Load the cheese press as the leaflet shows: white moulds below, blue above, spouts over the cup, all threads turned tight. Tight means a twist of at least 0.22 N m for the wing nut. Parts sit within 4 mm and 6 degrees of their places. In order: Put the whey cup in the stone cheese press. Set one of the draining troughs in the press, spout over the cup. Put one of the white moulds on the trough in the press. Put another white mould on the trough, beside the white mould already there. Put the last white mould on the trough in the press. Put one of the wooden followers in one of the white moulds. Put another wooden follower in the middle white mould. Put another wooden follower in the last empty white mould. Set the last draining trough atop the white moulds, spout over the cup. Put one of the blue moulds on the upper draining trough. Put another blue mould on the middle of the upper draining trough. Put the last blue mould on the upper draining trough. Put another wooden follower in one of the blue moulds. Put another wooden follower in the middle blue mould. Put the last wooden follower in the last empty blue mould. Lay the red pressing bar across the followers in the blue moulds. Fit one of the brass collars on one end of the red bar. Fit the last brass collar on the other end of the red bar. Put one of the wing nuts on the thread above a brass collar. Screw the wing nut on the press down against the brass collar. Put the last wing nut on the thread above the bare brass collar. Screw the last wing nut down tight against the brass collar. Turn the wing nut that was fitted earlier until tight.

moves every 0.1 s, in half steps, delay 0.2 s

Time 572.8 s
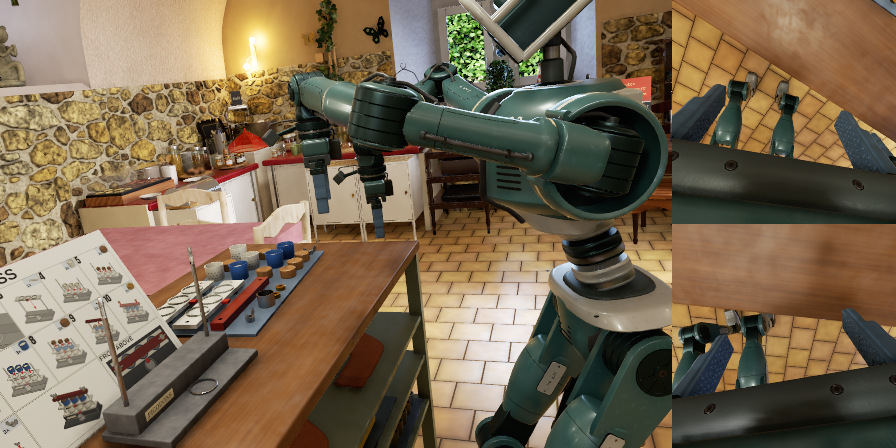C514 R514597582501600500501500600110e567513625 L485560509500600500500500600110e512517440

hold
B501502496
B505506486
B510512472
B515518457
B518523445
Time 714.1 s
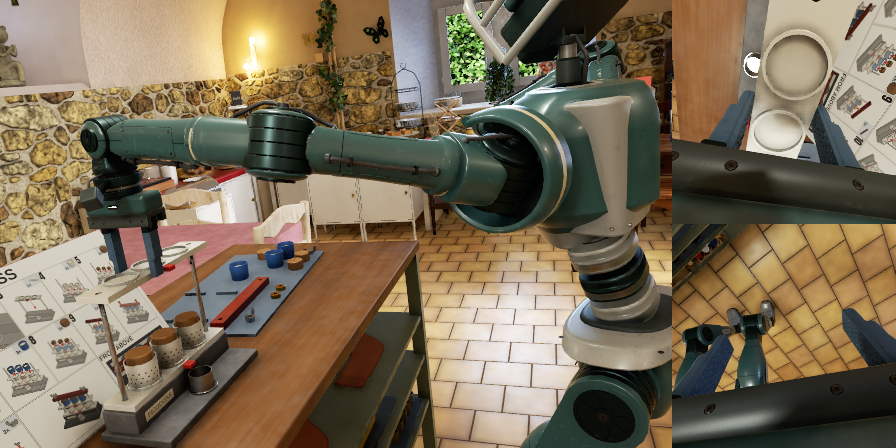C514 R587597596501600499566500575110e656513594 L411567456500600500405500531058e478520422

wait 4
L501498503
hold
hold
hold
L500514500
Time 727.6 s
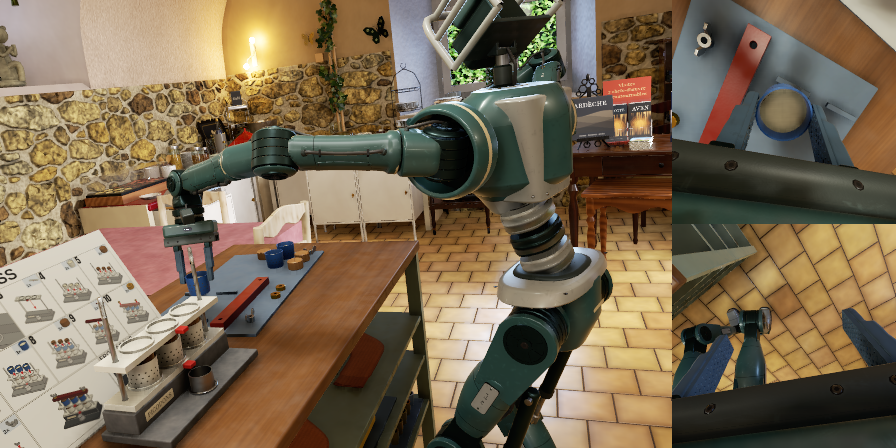C514 R579597661501600499566500576110e645513661 L408600536500597476400499497050e467531502

B502496517
hold
hold
hold
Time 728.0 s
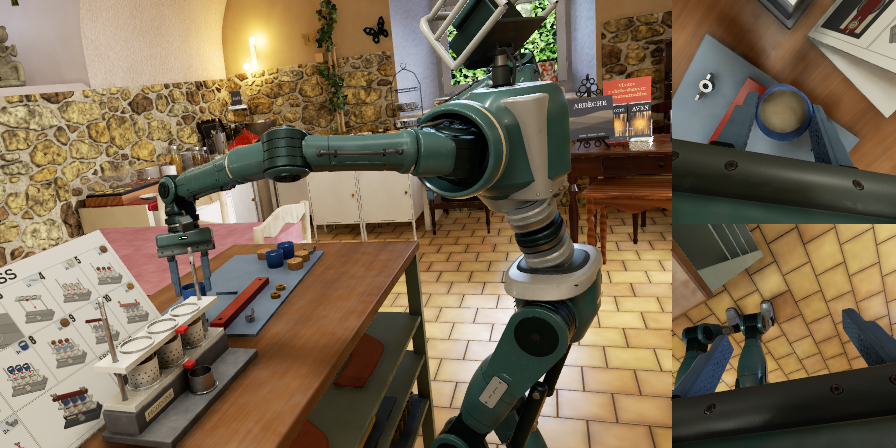C514 R565597663501600499556500583110e634513670 L411600518503597476401499485050e472531493

L500500500
hold
hold
L494490482500504500500
L490480463500510500500
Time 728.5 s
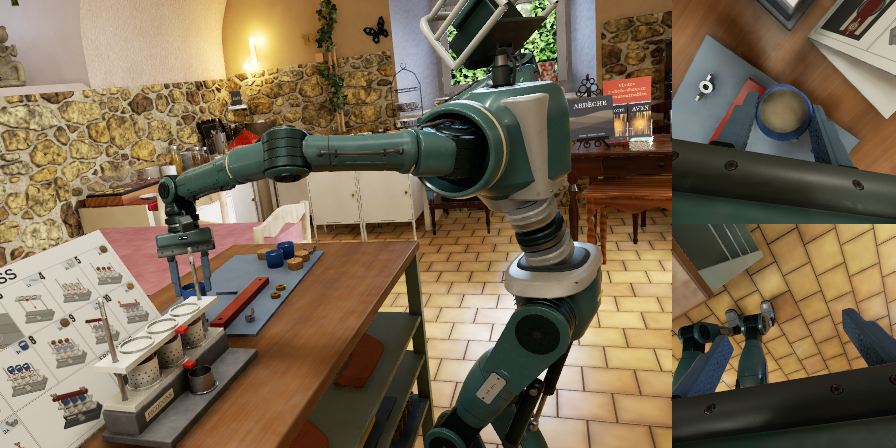C514 R565597663501600499556500583110e634513670 L411600518503597476401499485050e472531494

L484468441500514500500
L481460431500518500500
L476456423500520500500
L475454416498520499500
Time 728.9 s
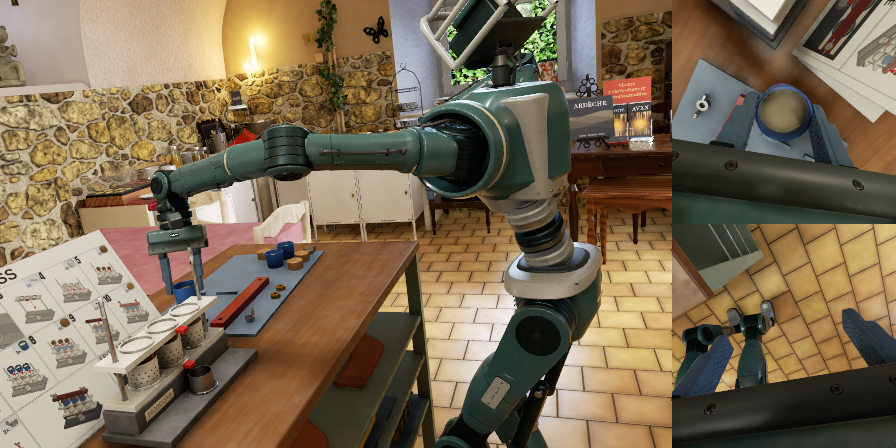C514 R565597663501600499556500583110e634513670 L408595509501597476400500492050e473530490

L479454411498520499500
L482458410500520500500
L489464404500520500500
L497474401498520499500
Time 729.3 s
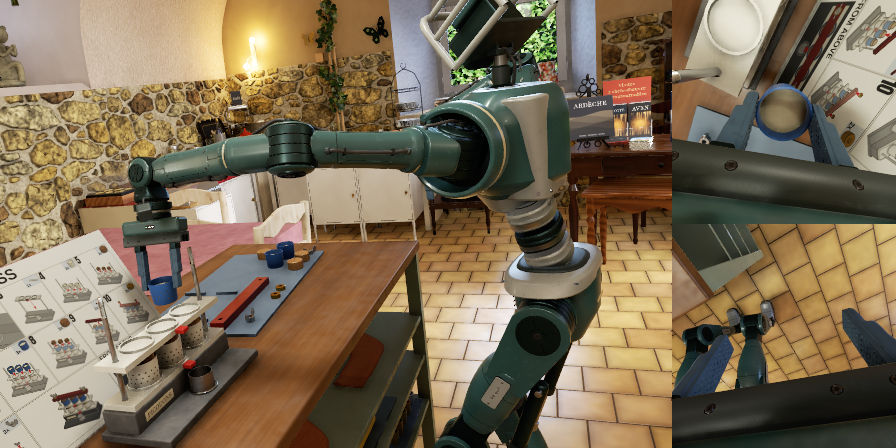C514 R565597663501600499556500583110e634513670 L404586492498597476400500507050e475528483

L504482399497518501500
L509490402499514502500
L514494400500512500500
L515498402500512500500
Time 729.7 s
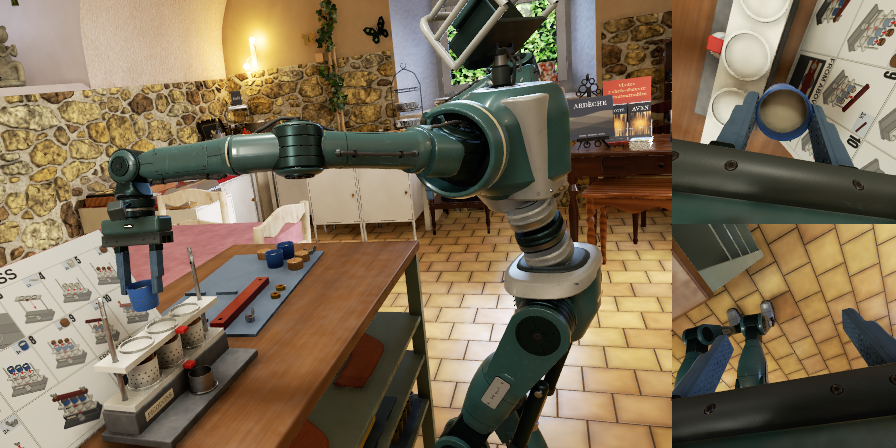C514 R565597663501600499556500583110e634513670 L403581471495597476402500521050e479528473

L515500413500512500500
L513500427498510499500
L509500447498506499500
L507500468
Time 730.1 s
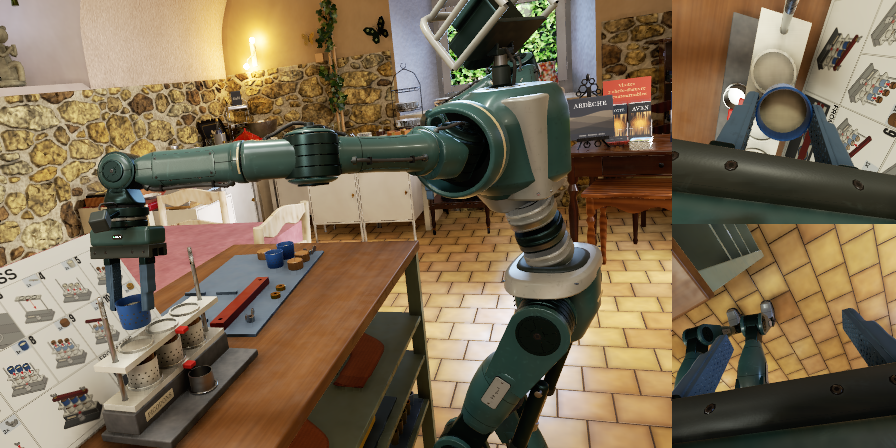C514 R565597663501600499556500583110e634513670 L407580452493597477404500529050e485530463

L503498484500502500500
hold
L500500500
hold
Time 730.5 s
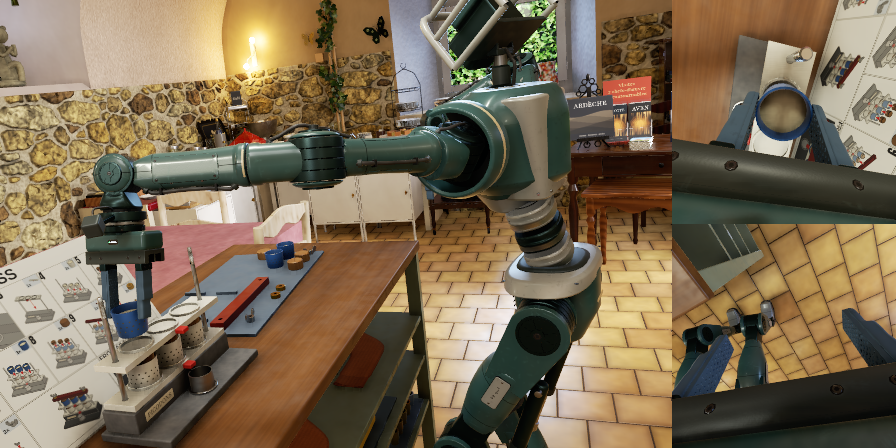C514 R565597663501600499556500583110e634513670 L408580445493597477405500531050e487531460

L500502500
L500512500
L501524503
L501524503
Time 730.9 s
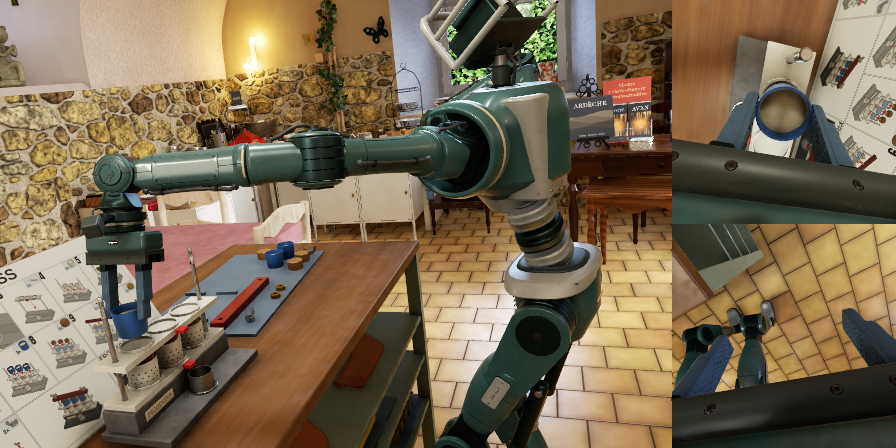C514 R565597663501600499556500583110e634513670 L408581446493597477405500531050e487531460

L500516500
L500512500
L500510500
hold
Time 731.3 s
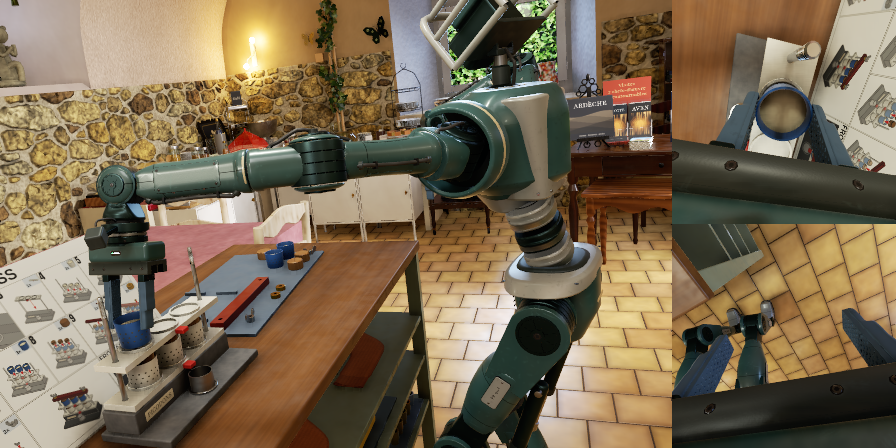C514 R565597663501600499556500583110e634513670 L408585446493597477405500531050e487532459

hold
hold
L500500500
L499502502
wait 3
L499502502500500500510
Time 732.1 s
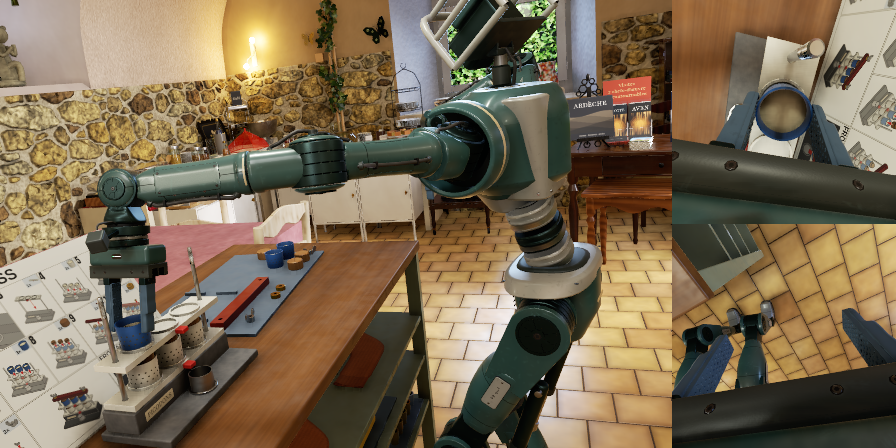C514 R565597663501600499556500583110e634513670 L408586446493597477405500531050e487533459

hold
hold
hold
hold
hold
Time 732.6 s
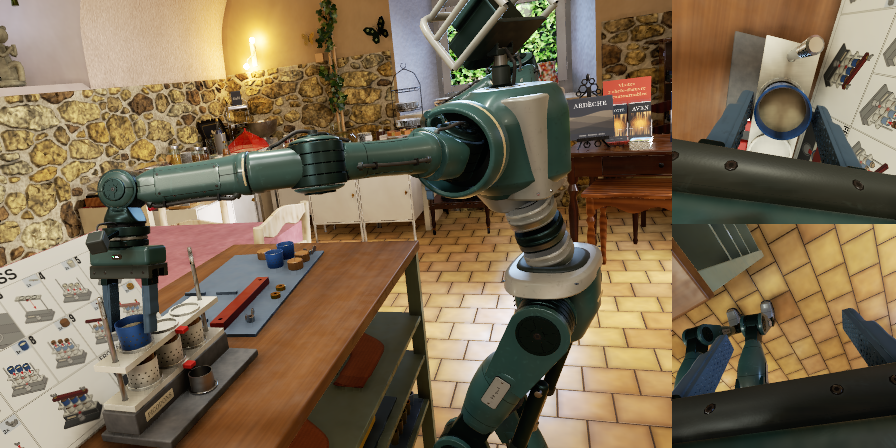C514 R565597663501600499556500583110e634513670 L408586446493597477405500531060e487533459

L500478500500500500503
L504456506
L512450533502498501500
L522462561
L530478587503496499500
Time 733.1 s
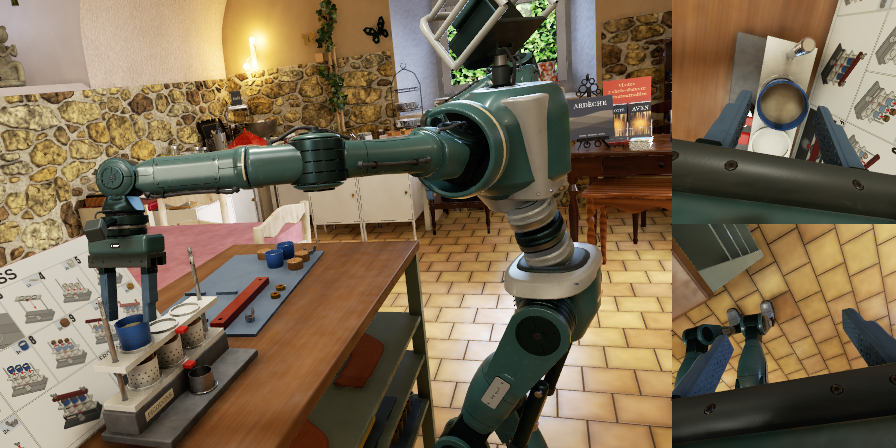C514 R565597663501600499556500583110e634513670 L408581447492597477405500531063e487531459

L534492599505494498500
L535500608505494498500
L535504608505496498500
L533508612505496498500
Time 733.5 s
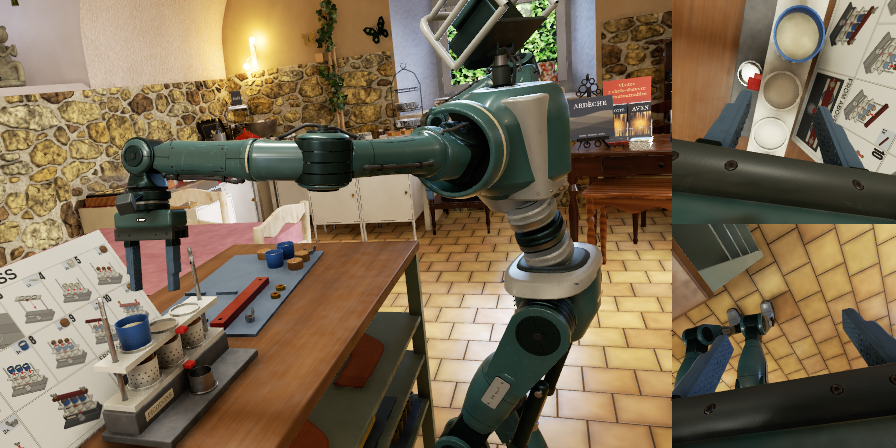C514 R565597663501600499556500583110e634513670 L414577466493598479404499528063e490531456

L528514612505494498500e484486523
L521520613506494496500e476482536
L518522612508494497500e475486539
L512528609507494499500e472488547
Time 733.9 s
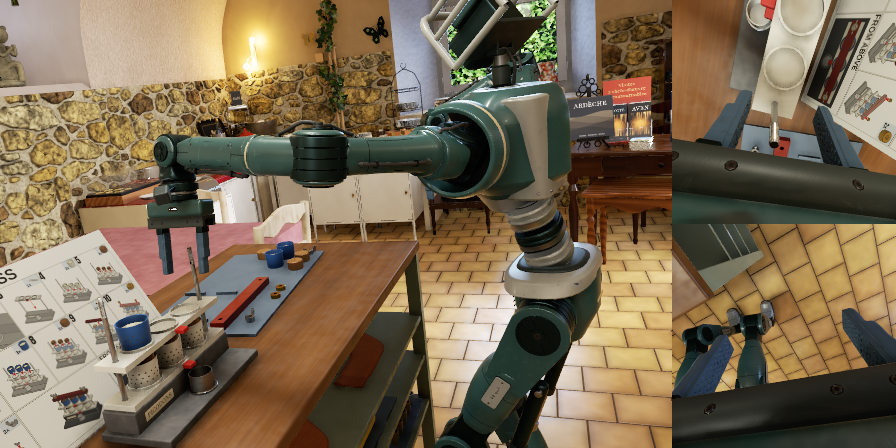C514 R565597663501600499556500583110e634513670 L420579489495598482403499525063e488530459

L510532611507492499500
L507534612507492499500
L506534609507494499500
L506534609509494499500
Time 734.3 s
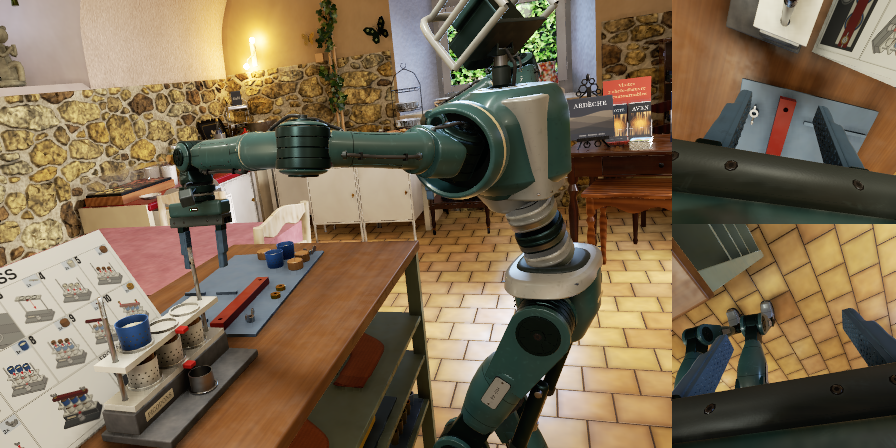C514 R565597663501600500556500583110e634513670 L423584512497599486402500520063e482527469

L507534607509492499500
L506532609507492499500
L506532609507494499500
L505534611507494499500e481510585
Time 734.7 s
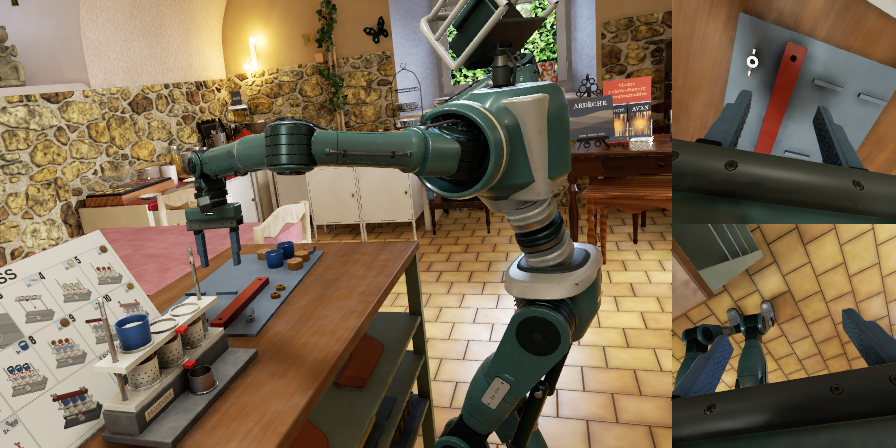C514 R565597663501600500556500583110e634513670 L424592534498600491401500514063e476527482

L505534606507494499500e488508584
L506534609508492501500
L507532607508492501500
L505528596506494501500
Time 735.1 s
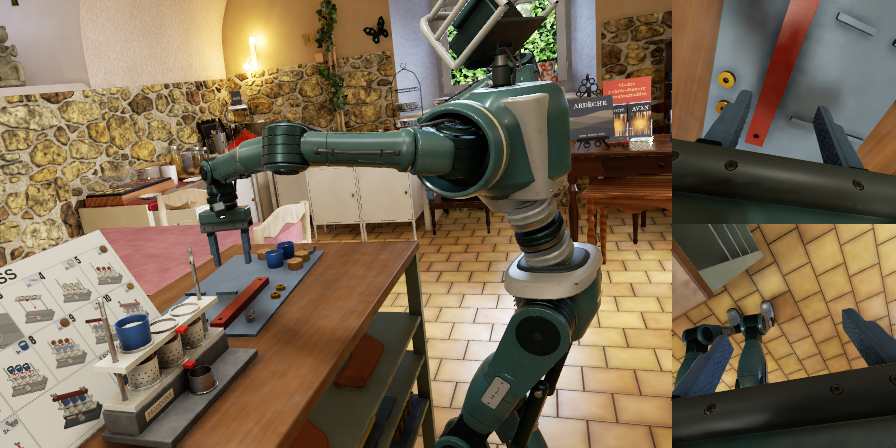C514 R565597663501600500556500583110e634513670 L425598554500600494401500510063e472529500

L504524578504496500500
L502518557504496500500
L501510538
L499504517
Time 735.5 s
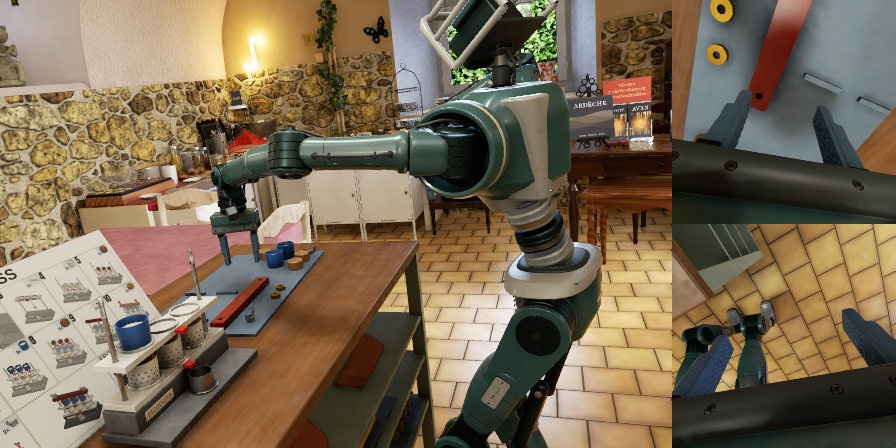C514 R565597663501600499556500583110e634513670 L426604576500600499400500505063e472534517

hold
L500500500
hold
L500500500 B500500499
B501497489
B504490473
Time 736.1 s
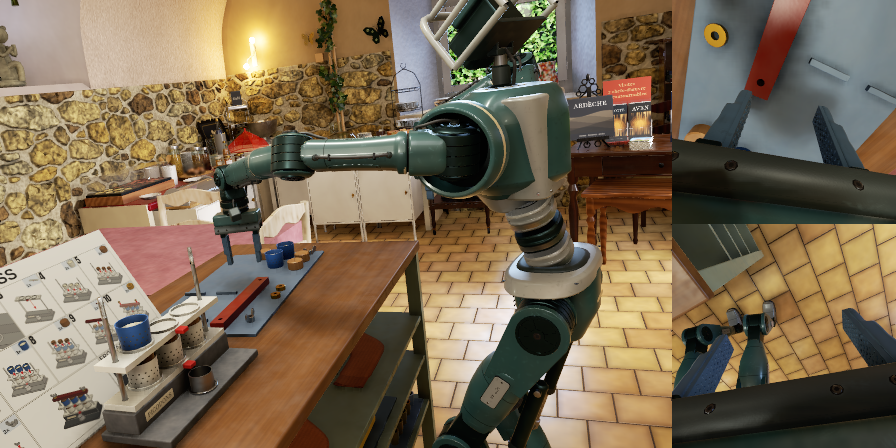C514 R565597663501600499556500583110e634513670 L426605579500600500400500505063e472536522

B506483455
B508479443
B508477436
B508479440
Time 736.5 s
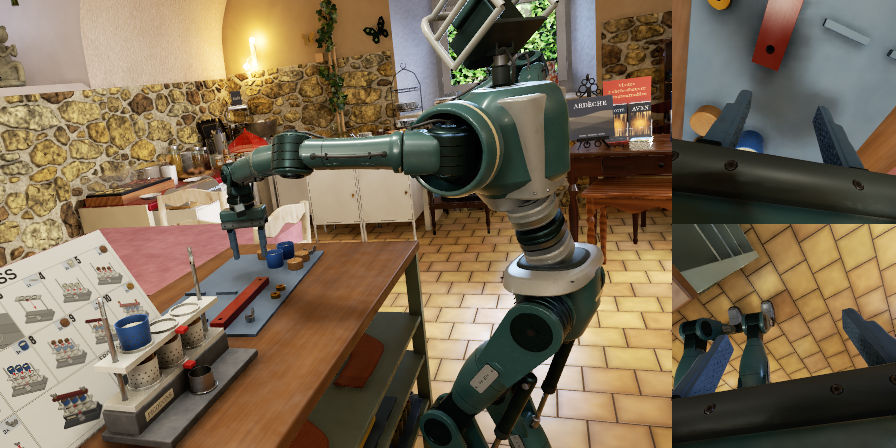C514 R574597668501600500561500579110e643513670 L430605594500600500401500511063e472536534

B506482450
B504488466
B502495485
hold
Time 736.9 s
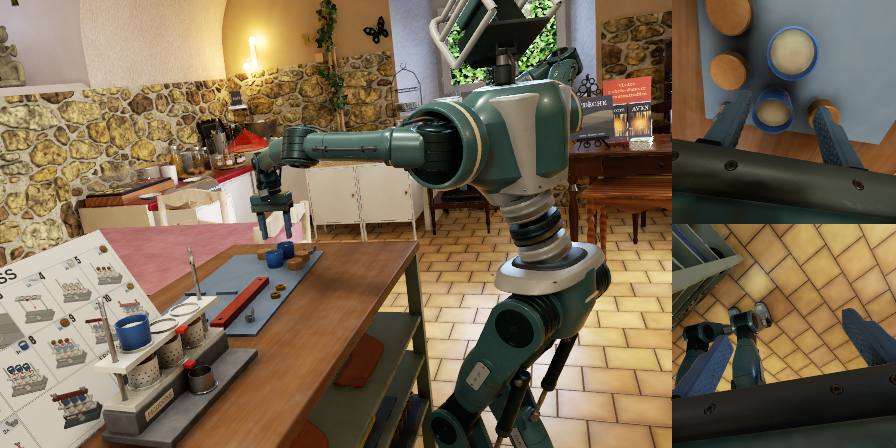C514 R598597679500600499574500567110e666513669 L443605630500600499404500528063e474536564

hold
hold
hold
hold
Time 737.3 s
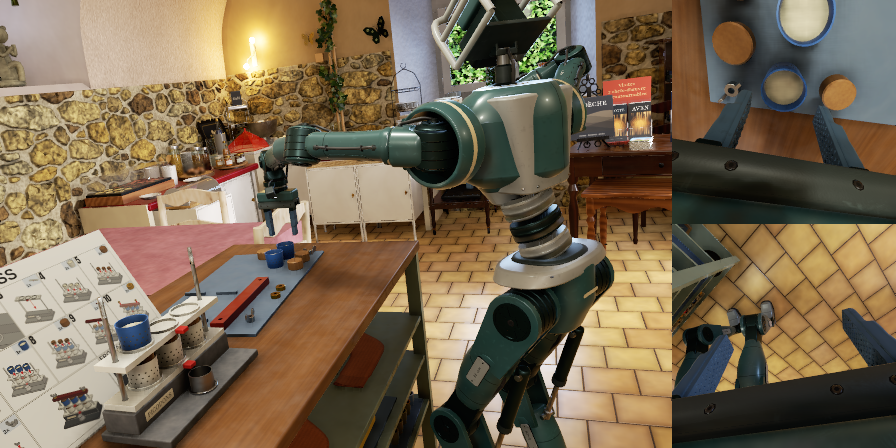C514 R601597679501600499576500565110e670513668 L445605635500600500405500531063e475536568

hold
hold
L500512496
L499526493
L499536493
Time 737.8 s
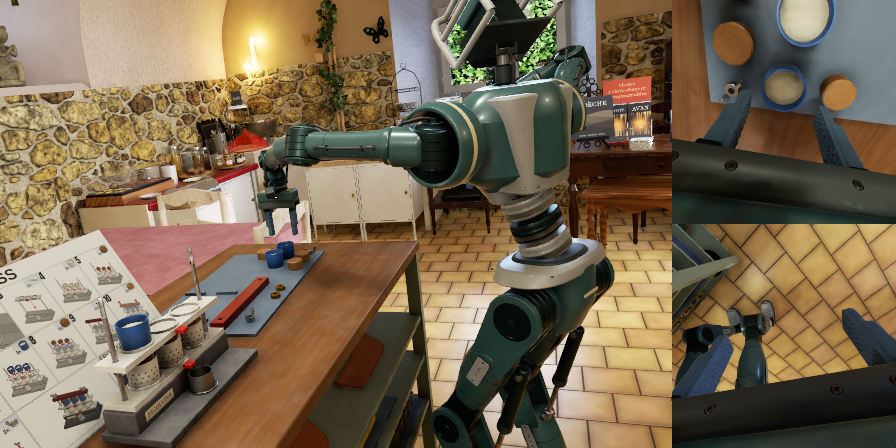C514 R601597679501600499576500565110e670513668 L445605635500600500405500531063e475536568

L500536496
L499530497
L500526500
L500516500
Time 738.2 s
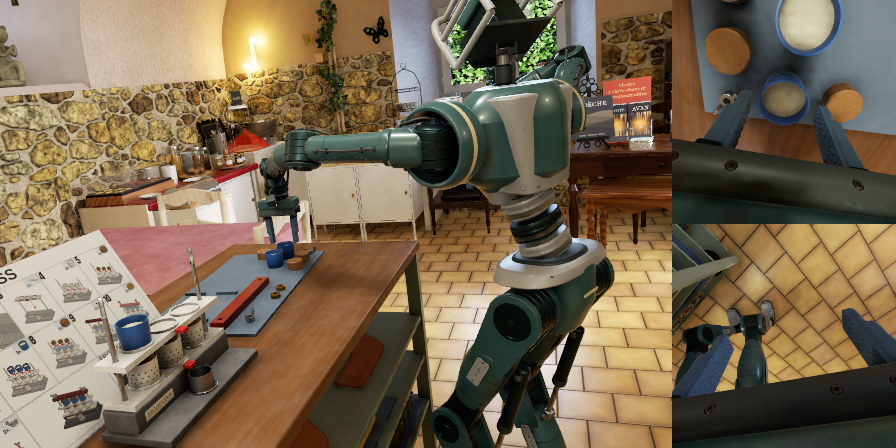C514 R601597679501600499576500565110e670513668 L445610634500600500405500531063e474539567

L500510500
hold
hold
hold
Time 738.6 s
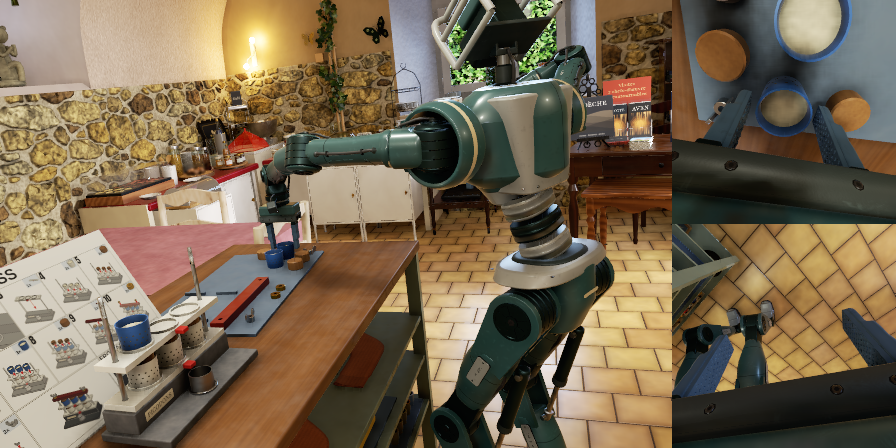C514 R601597679501600499576500565110e670513668 L445615634500600500405500531063e474541568

L500500500500500500479
hold
hold
hold
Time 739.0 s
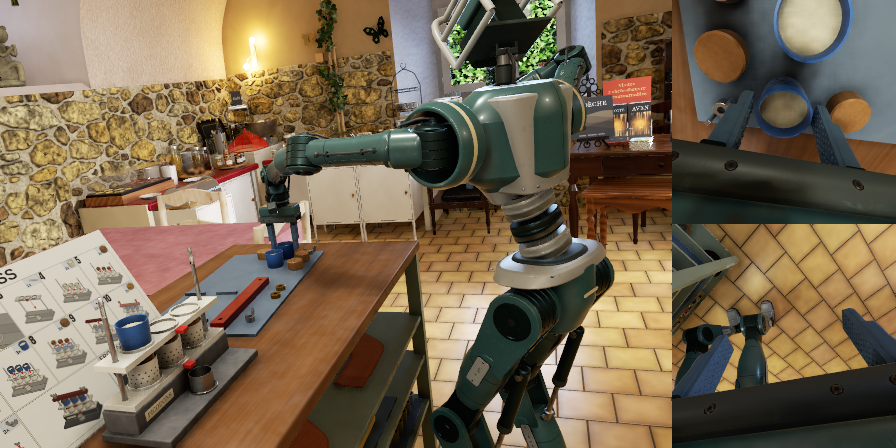C514 R601597679501600499576500565110e670513668 L445615634500600500405500531058e474541568

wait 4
L500482500
L500462500
L498442499
L499438497
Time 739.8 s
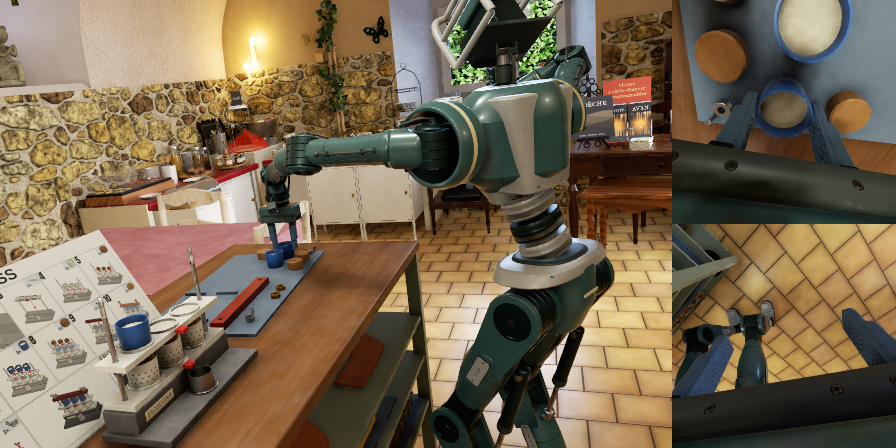C514 R601597679501600499576500565110e670513668 L445615634500600500405500531050e474541568

L500446500
L500458500
L500476500
hold
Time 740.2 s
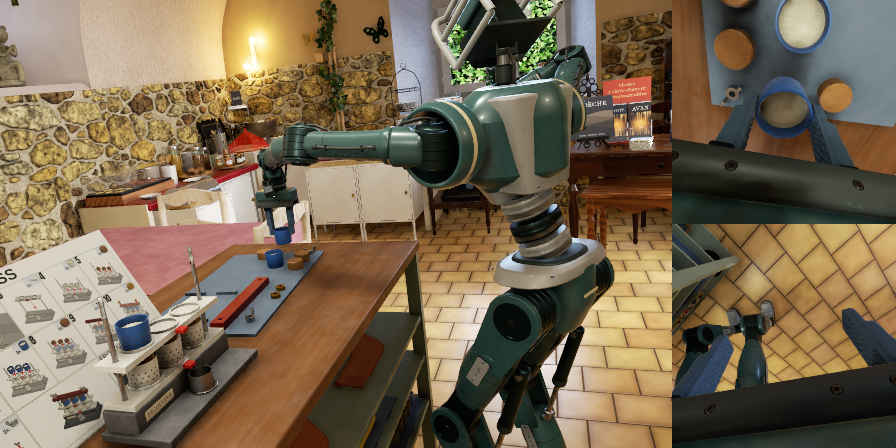C514 R601597679501600499576500565110e670513668 L445603634500600500405500531050e474535566

hold
B500501501
B498504510
B496509527
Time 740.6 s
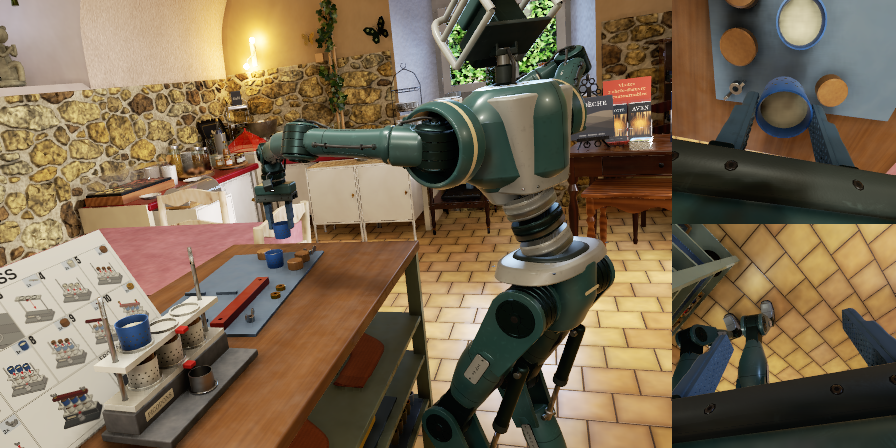C514 R601597679501600499576500565110e670513668 L445600634500600500405500531050e474533565

B493515546
B491519559
B489521563
B489521562
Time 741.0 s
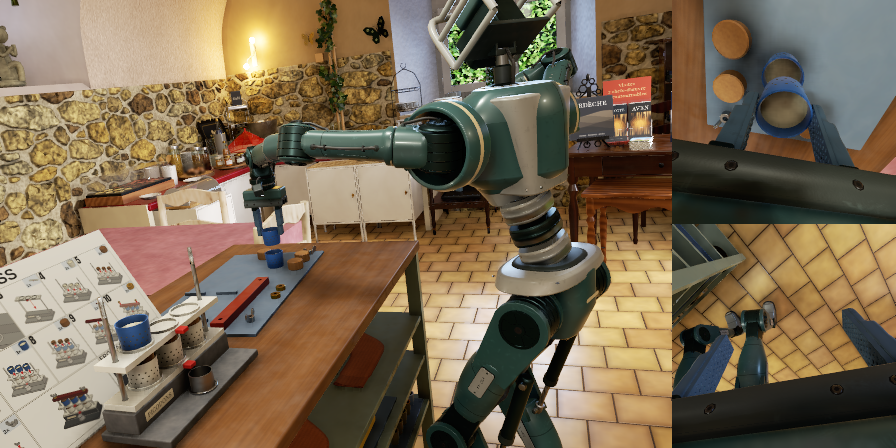C514 R589597675501600499569500572110e660513670 L437600615500600500402500522050e472533554

B491518552
B495512536
B498505517
hold
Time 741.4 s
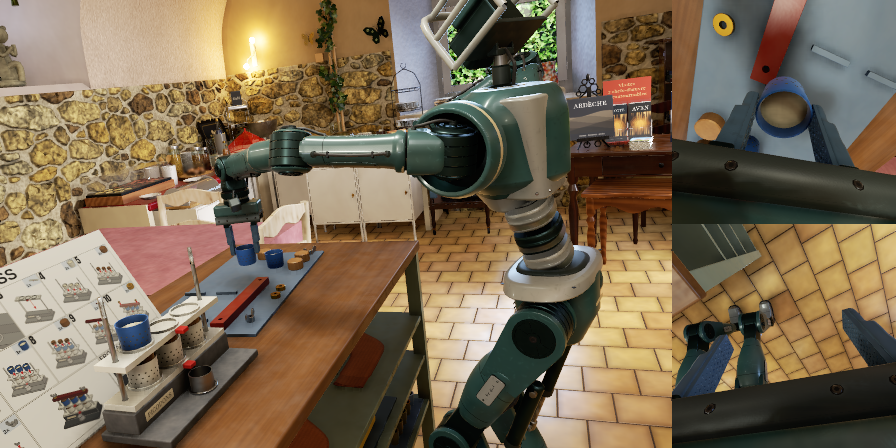C514 R566597663501600500556500583110e637513670 L426600579500600500400500505050e472534523

hold
hold
hold
hold
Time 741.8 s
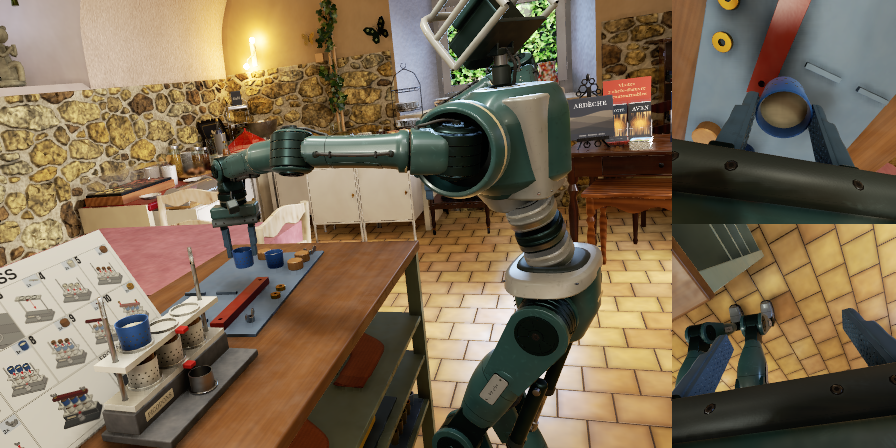C514 R565597663501600499555500583110e633513670 L426600577500600500400500504050e472534519

hold
L495494481500502500500
L488490456500504500500
L480484430500506500500
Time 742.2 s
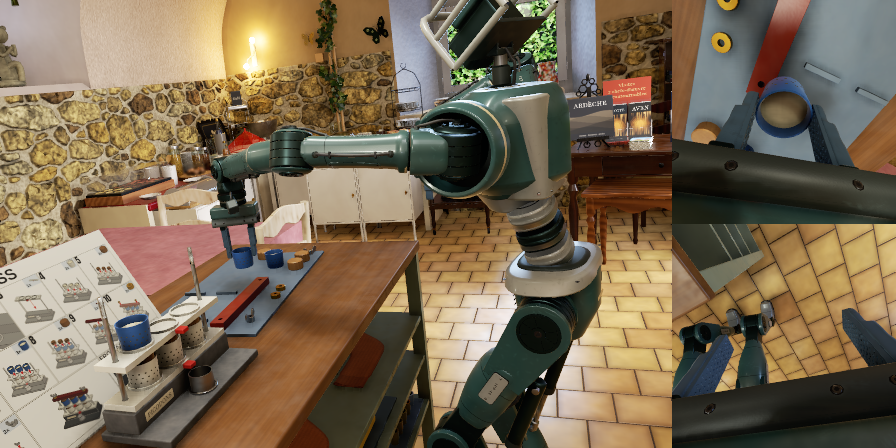C514 R564597663501600499555500583110e633513670 L426600576500600500400500504050e472534519

L477480416500506500500
L475476405500506500500
L472474397500508500500
L471474394500510500500
